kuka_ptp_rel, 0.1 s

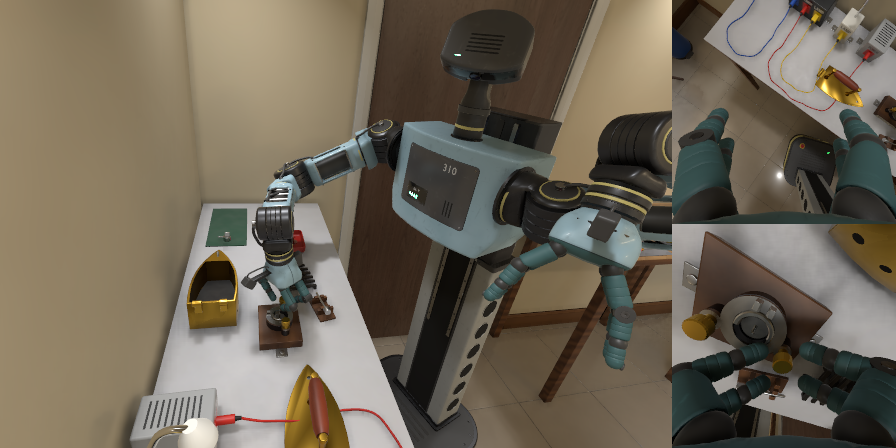R joints 60 25 -69 93 70 -102 142, 437 -76 35, -14 -2 -99, 19 -98 -1, 26, tips 19 -21 109, 19 21 109, -19 21 109, -19 -21 109. L joints 70 120 -32 139 -68 86 -46, 316 376 317, 42 8 -90, 27 -96 4, 112, tips 19 66 131, 19 -66 131, -19 -66 131, -19 66 131. Torso joints 660. Base. Camera 720 496 583, -51 -73 -46, -84 53 10

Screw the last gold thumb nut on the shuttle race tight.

R: PTP_REL {A1 0.77, A2 0.55, A3 -1.12, A4 1.20, A5 -0.16, A6 -0.17, A7 -8.29}
R: GRIP(24.6)
R: SET_ring({ring_x 0.0, ring_y 1.0, ring_z -0.1})
